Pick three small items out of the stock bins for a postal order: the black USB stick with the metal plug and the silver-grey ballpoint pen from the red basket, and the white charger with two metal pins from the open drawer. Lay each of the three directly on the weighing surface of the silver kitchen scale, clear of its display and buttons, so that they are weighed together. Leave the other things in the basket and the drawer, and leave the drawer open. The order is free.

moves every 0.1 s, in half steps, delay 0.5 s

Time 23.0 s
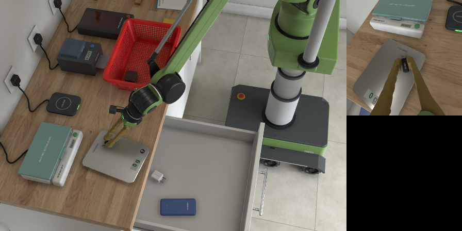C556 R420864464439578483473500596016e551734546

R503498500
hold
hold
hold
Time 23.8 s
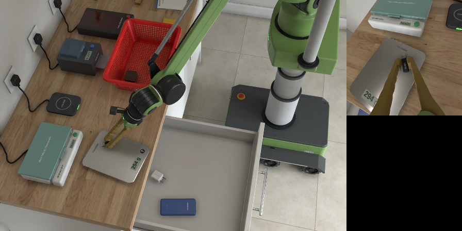C556 R420866465439578483473500596016e551735545

hold
hold
hold
hold
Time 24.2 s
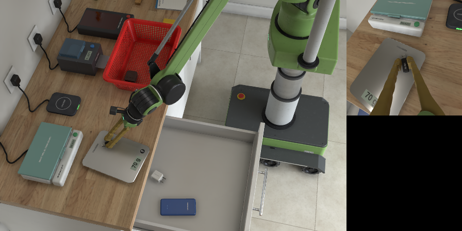C556 R420866465439578483473500596016e550735545

hold
hold
hold
hold
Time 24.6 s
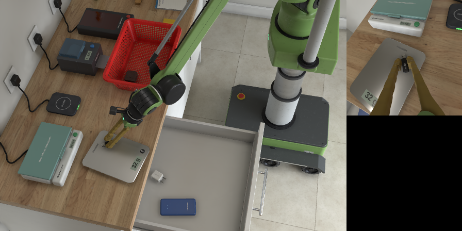C556 R420866465439578483473500596016e550735545

hold
hold
R503494500
R510474501
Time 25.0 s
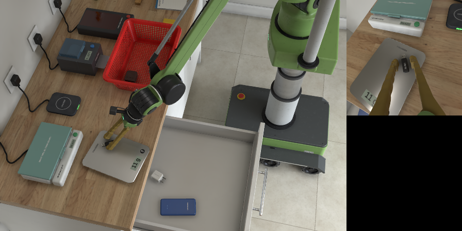C556 R420866465439578483473500596038e550735545

R521452501
R548442495501506501500
R573448489506514503500
R596470480506524503500
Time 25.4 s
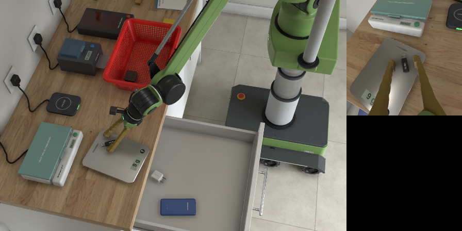C556 R420866465439578483473500596054e550735545

R607492476506534503500
R607514471506542503500
R605528467503550503500
R599540461500556503500
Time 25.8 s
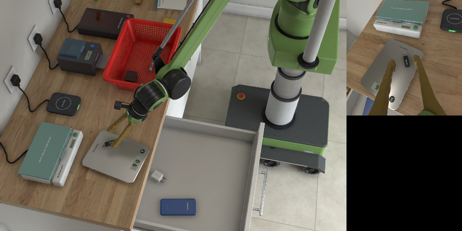C556 R427856464439578485476499597054e556729547

R593550456500558503500
R582562456499554501500
R568568459497550503500
R546568472499536501500
